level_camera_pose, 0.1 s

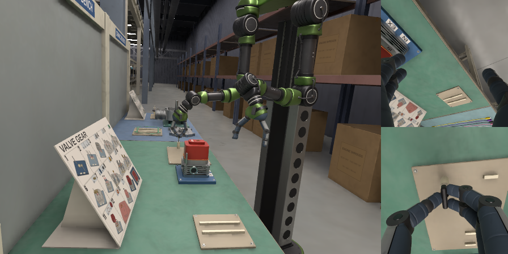R -48 342 1474, 0 100 0, 99 0 13, 3, tips 0 -10 145, 12 10 146, -12 10 147. L 261 237 1013, -17 98 -13, 83 7 -55, 111, tips 0 65 146, 12 -63 147, -12 -63 147. Base. Camera 437, 1 19 98, 100 -6 0
R488586619500600500599500513003t500500500i500500500m500500500 L565559503483598487583507445111t500500500i500500500m500500500 B500500500

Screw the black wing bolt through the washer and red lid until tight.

R488580618500600500599500513000t500510496i500492496m500492496
